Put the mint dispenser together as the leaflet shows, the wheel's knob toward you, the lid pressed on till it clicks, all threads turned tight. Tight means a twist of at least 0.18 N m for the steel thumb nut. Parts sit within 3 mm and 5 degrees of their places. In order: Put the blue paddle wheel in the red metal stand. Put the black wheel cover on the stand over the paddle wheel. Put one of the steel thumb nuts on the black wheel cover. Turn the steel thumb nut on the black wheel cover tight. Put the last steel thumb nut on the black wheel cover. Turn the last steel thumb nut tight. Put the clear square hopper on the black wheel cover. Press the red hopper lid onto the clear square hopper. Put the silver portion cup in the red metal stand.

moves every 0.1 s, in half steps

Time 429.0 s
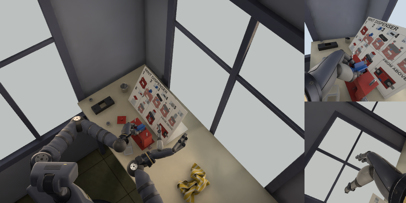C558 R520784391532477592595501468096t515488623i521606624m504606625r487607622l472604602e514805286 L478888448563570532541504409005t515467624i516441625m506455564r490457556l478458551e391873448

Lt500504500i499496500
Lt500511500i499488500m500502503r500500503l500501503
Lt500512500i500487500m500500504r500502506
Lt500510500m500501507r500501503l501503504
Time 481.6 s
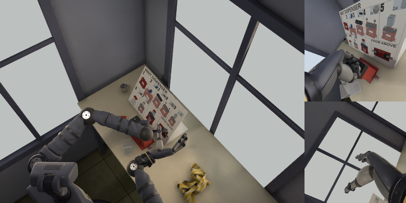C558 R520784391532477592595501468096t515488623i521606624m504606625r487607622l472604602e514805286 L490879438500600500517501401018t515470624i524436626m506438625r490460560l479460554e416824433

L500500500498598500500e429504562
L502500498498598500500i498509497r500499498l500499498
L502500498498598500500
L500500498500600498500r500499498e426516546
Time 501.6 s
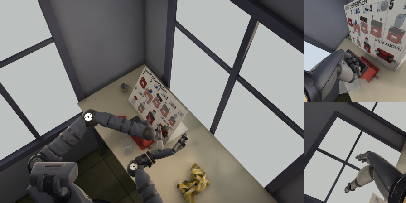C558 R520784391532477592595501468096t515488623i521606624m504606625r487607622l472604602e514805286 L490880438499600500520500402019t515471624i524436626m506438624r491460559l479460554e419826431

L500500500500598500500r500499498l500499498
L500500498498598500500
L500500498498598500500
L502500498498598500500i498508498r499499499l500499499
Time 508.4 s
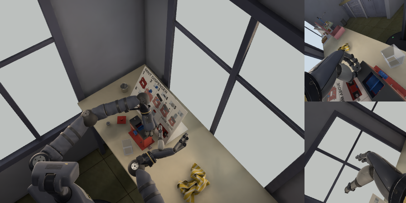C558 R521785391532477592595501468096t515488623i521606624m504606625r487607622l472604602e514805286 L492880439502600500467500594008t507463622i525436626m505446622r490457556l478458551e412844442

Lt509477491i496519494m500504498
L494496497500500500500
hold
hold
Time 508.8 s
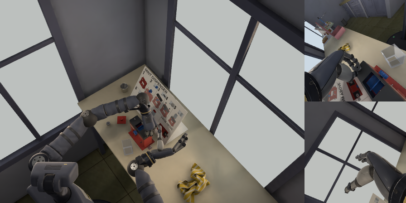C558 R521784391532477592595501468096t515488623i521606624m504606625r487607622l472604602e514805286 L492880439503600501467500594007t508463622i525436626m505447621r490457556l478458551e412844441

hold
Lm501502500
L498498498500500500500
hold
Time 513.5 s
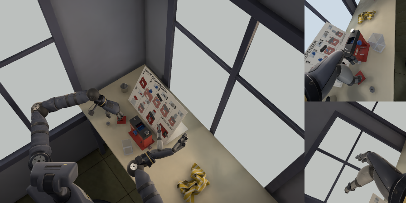C558 R520784391532477592595501468096t515488623i521606624m504606625r487607622l472604602e514805286 L439884465500600500402500517045t515483624i524423625m506423625r490460566l478461559e340847456

L448536528500466500500t500502500i500498500m500498500
L448542526500464500500t500501500i500499500m500499500
L456550524500466500500t500502500i500498500m500498500
L465556519500470500500m500499500
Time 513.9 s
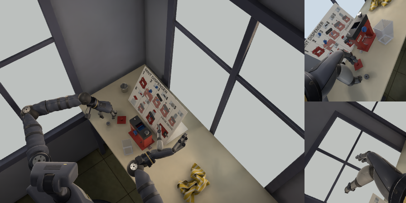C558 R520784391532477592595501468096t515488623i521606624m504606625r487607622l472604602e514805286 L429893471500600500400500491048t515484624i524422625m506421625r490460566l478461559e328849452

L479556512500476502500
L492546505500484502500
L500530500500492500500
hold
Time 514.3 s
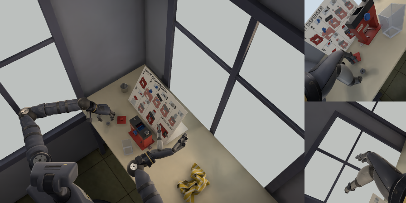C558 R520784391532477592595501468096t515488623i521606624m504606625r487607622l472604602e514805286 L426903473500600499402499478050t515485624i524421625m506421625r490460566l478461559e325851450

hold
L500502500
L500518502502500500500
L500534506
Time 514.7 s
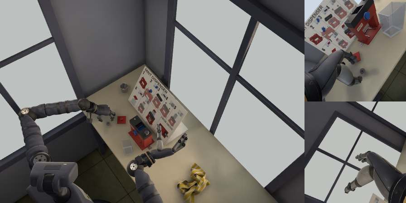C558 R520784391532477592595501468096t515488623i521606624m504606625r487607622l472604602e514805286 L426904473500600500402500478050t515485624i524421625m506421625r490460566l478461559e325852450

L501544508
L500546506
L500538504
L500530502
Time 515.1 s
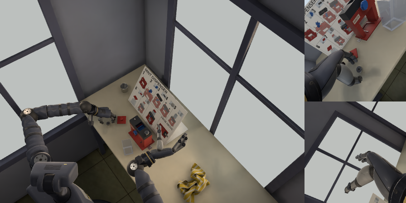C558 R520784391532477592595501468096t515488623i521606624m504606625r487607622l472604602e514805286 L426913474500600500402500478050t515485624i524421625m506421625r490460566l478461559e326854451

L500524500
L500522500
L500514500
hold
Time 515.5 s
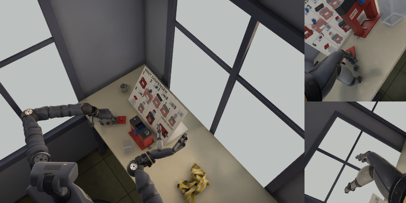C558 R520784391532477592595501468096t515488623i521606624m504606625r487607622l472604602e514805286 L426918474500600500402500478050t515485624i524421625m506421625r490460566l478461559e327856451

hold
Lt500495500i500504500m500504500
Lt500488500i500512500m500512500
Lt500488500i500512500m500512500
Lt500489500i500512500m500512500
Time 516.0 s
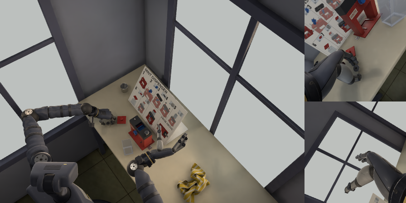C558 R520784391532477592595501468096t515488623i521606624m504606625r487607622l472604602e514805286 L426918474500600500402500478035t515478625i524429625m506429625r490460566l478461559e327856451

Lt500490500i500511500m500511500
Lt500494500i500505500m500505500
Lt501499499i499501499m500501499
Lt501493497i499503498m500502498r500500499l500500499
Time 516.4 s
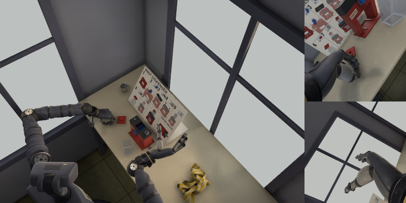C558 R520784391532477592595501468096t515488623i521606624m504606625r487607622l472604602e514805286 L426918474500600500402500478020t514472625i524436626m506437626r490460566l478461559e327856451

Lt502488496i499506498m500505497r500500497l501500497
Lt501485496i499508498m499506498
L500496500r500500497l501499497
L500476500r500500497l501499497
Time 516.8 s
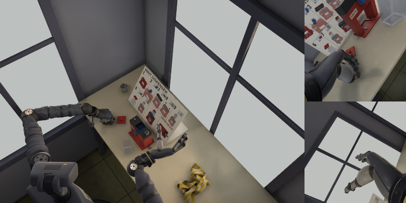C558 R520784391532477592595501468096t515488623i521606624m504606625r487607622l472604602e514805286 L426918474500600500402500478018t515470624i524436625m506438625r490460563l479461556e326856451

L504454500m500506498r500500497
L516438495500490500500r500500497l500500498e506476505
L531430489500478500500e519478510
L543434488500470500500r500499497l500500498
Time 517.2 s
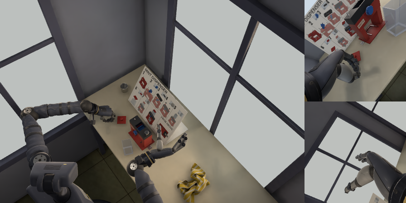C558 R520784391532477592595501468096t515488623i521606624m504606625r487607622l472604602e514805286 L428908474500600500404500473018t515470624i524437625m506438625r490460560l479460554e328852452

L547444486500466500500
L549450486500464500500
L549454486500464500500r499499498l500499499
L549458486500464500500
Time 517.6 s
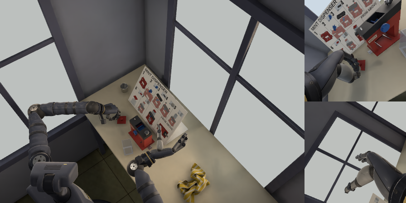C558 R520784391532477592595501468096t515488623i521606624m504606625r487607622l472604602e514805286 L440895471500600500416500446018t515470624i524437625m506438625r490459557l479460552e338850456

L549460486500464500500
L549460486500464500500
L549460486500464500500r500498499l500499499
L549462486500464500500e577474506
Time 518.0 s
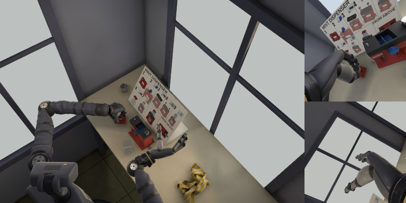C558 R520784391532477592595501468096t515488623i521606624m504606625r487607622l472604602e514805286 L451886468500600500434500425018t515470624i524437625m506438625r490458556l478459551e354847458

L549462486502466500500
L547464486502466500500
L547466486500464500500
L547468488500464500500
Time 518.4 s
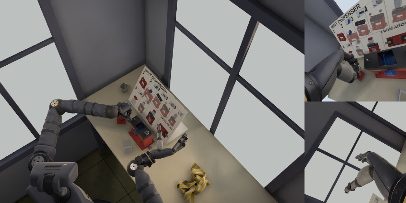C558 R520784391532477592595501468096t515488623i521606624m504606625r487607622l472604602e514805286 L461878465500600500456500410018t515470624i524437625m506438625r490457555l478458550e371842458

L545470488500466500500
L539478487500468502500
L533488489500470500500
L521504492500478500500
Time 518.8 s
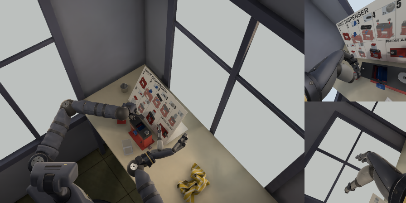C558 R520784391532477592595501468096t515488623i521606624m504606625r487607622l472604602e514805286 L470873462500600500479500402018t515470624i524437625m506438625r490457555l478458550e386838454

L510516497502486500500
L502514500
L500504502500498500500
L500500500
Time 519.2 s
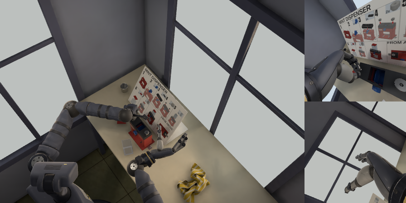C558 R520784391532477592595501468096t515488623i521606624m504606625r487607622l472604602e514805286 L471876462500600501486501401018t515470624i524437625m506438625r490457555l478458550e389839454

hold
hold
hold
hold
L500500502
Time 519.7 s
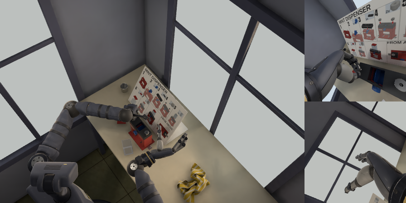C558 R520784391532477592595501468096t515488623i521606624m504606625r487607622l472604602e514805286 L472876462500600501486501401018t515470624i524437625m506438625r490457555l478458550e389839454

hold
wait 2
L500502500
L500506500500498502500
L500508500
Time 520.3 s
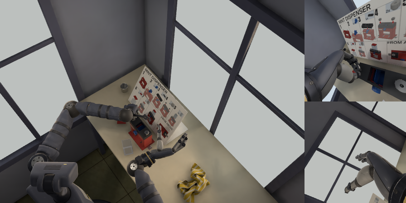C558 R520784391532477592595501468096t515488623i521606624m504606625r487607622l472604602e514805286 L472877462499600501486501401018t515470624i524437625m506438625r490457555l478458550e390840453

L500510500e500498500
L500510498
L500510498
L500512500
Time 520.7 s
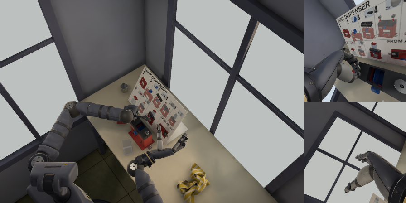C558 R520784391532477592595501468096t515488623i521606624m504606625r487607622l472604602e514805286 L472879462499600501487501401018t515470624i524436625m506438625r490457555l478458550e390840453

L500508500498500500500
hold
hold
L500502498
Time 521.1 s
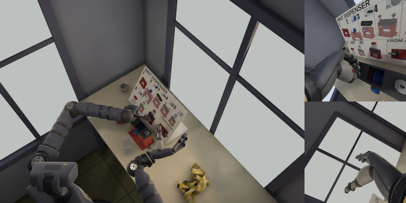C558 R520784391532477592595501468096t515488623i521606624m504606625r487607622l472604602e514805286 L472879462499600500487500401018t514470624i524437625m506438625r490457555l478458550e390840454

L498500500500504498500
L498500500500520498500
L500500500500542500500
L500500498498570500500t501488496i498509497m500507497
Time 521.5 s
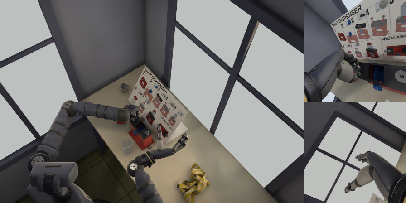C558 R520784391532477592595501468096t515488623i521606624m504606625r487607622l472604602e514805286 L472879462500600500465500406018t515470624i524437625m506438625r490457555l478458550e385841455

L500500498498594500500e427508518
L500500498500604500500
L498500498500604498500
L498500498498598498500e456508506
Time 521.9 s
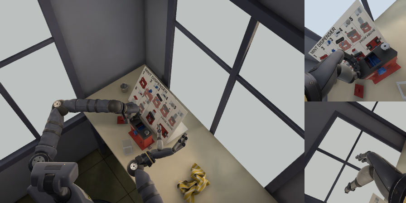C558 R520784391532477592595501468096t515488623i521606624m504606625r487607622l472604602e514806286 L472879463500600500410500456018t515470624i524436625m506438625r490457555l478458550e371844458

L498500496500594498500
L498500496500592500500
L498500498498592500500
L498500498498596500500
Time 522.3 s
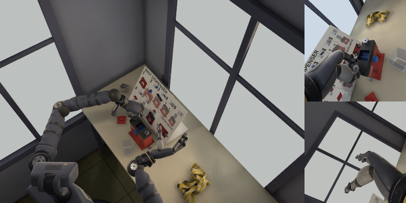C558 R521784391532477592595501468096t515488623i521606624m504606625r487607622l472604602e514806286 L472879463500600500403500524018t515470624i524436625m506438625r490457555l478458550e372847458

L498500496500602500500
L498500496500606500500
L498500496498606502500e608478467
L498500496498594502500t501491498i499506498m500505498
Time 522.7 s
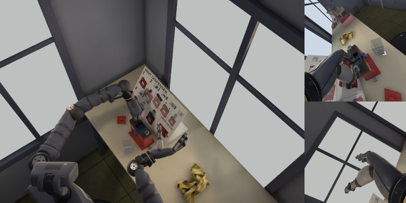C558 R521784391532477592595501468096t515488623i521606624m504606625r487607622l472604602e514805286 L472879463500600500447500585018t514471624i523437625m506438625r490457555l478458550e390847454

L496498498500550500500t501497500i500501500m500501500
L496498498500500500500t501500500i500498500m500499500
L496500500502450502500t500501499i500497500m500497500e438508527
L496500500502412502500t501502499i500496500m500496500
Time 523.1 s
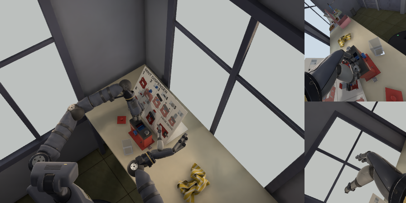C558 R520784391532477592595501468096t515488623i521606624m504606625r487607622l472604602e514805286 L472879463500600500438499579023t514473624i523435625m506435625r490457555l478458550e392846453

L496500500500396500500t501503500i500496500m500496500
L498498500500394498500t500502500i500497500m500497500e404496524
L500498498500400498500
L502498498500406498500i500499500
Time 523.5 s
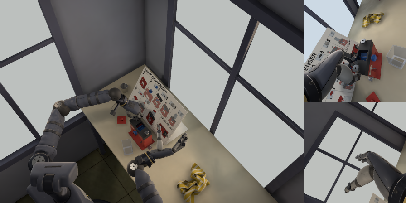C558 R520784391532477592595501468096t515488623i521606624m504606625r487607622l472604602e514805286 L471879463499600500403499523028t514475624i523432625m506432625r490457555l478458550e372846458

L500500498500408498500i500499500m500498500r500501502l500501501
L500500498500408498500t501501501r500502506l501502505
L500498498500408498500r500502504l500502504
L502498500500404500500r500502506l501501506
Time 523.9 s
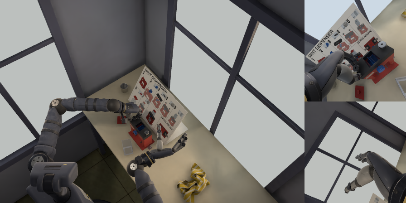C558 R520784391532477592595501468096t515488623i521606624m504606625r487607622l472604602e514805286 L471879462500600500410500456031t515476624i523431625m506430625r490459560l478460554e369841458

L502500500500398500500r500501505
L502500500500394500500l501500504
L502500498500396500500t500496500i500503500m500504500r500500503e581482479
L500498498500424502500t500488500i500511500m500512500
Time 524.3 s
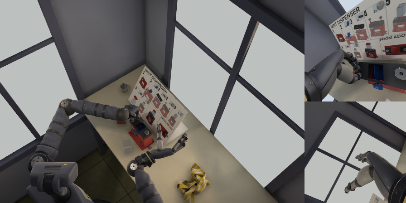C558 R520784391532477592595501468096t515488623i521606624m504606625r487607622l472604602e514805286 L472879462501600500467500406029t515475624i523431625m506431625r490460565l479461559e383837455

L500498500500456502500t500488500m500512500
L498500500500480502500t500499499i500501500m500500499
Lt501494497i499500499m500500498r500500499l500500499
Lt502488496i499503498m500503497r500500497l500500497
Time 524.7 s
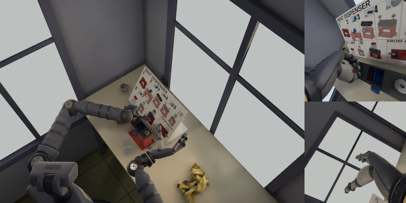C558 R520784391532477592595501468096t515488623i521606624m504606625r487607622l472604602e514805286 L472879462500600500487500401021t515471624i524435626m506436625r490460566l479461559e389836454

Lt502486496i499505498m500505498
L500500500500504500500i499506498r500500497
L500500500500520500500i499507498m500506498r500500497l501499498
L500500502500540500500l501499498
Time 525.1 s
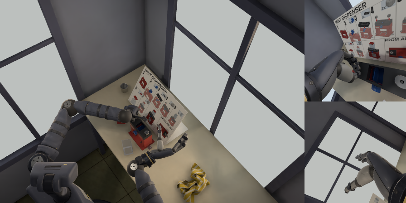C558 R520784391532477592595501468096t515488623i521606624m504606625r487607622l472604602e514805286 L472879462500600500476500403018t515469624i524435625m506437625r490460562l479460556e387837454

L500500500498570500500r500500497l501499498e441504517
L500500500498594500500t501487496l500500498
L500500500500604500500r500499497l500500498
L500500498500604498500
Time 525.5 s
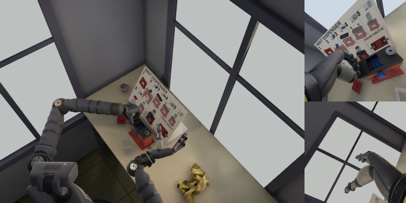C558 R520784391532477592595501468096t515488623i521606624m504606625r487607622l472604602e514805286 L471879463499600500420499440018t515469624i524436625m506437625r490459558l479460553e374839458

L500500498500598498500r500499498l500499498e458518505
Re500500500 L500500498500592498500
L500500498498590500500
L500500498498590500500r499499499
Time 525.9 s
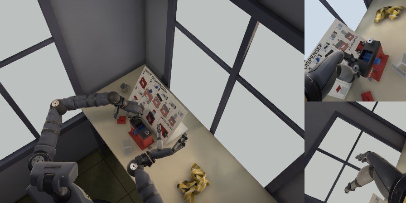C558 R520784391532477592595501468096t515488623i521606624m504606625r487607622l472604602e514805286 L472879463500600500400500497018t515469624i524435625m506436625r490459557l478459551e369843458

L500500496500592500500
L500500496500598500500
L500500496500602500500
L500500496500604500500
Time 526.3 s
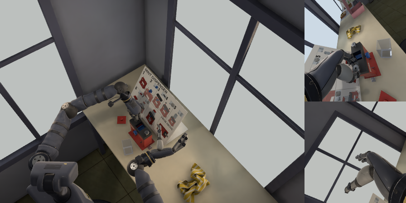C558 R520784391532477592595501468096t515488623i521606624m504606625r487607622l472604602e514805286 L472880463500600500430500571018t515469624i524436625m506436625r490458556l478459551e383847456

L498500496500598500500t502490498i499506499m500505499r500499499
L498498496500560500500t501496499i500502499m500502499
L498498496502512502500t501500500i500499500m500499500r500501500
L496500498502460502500t500500499i500497500m500497500r500501500
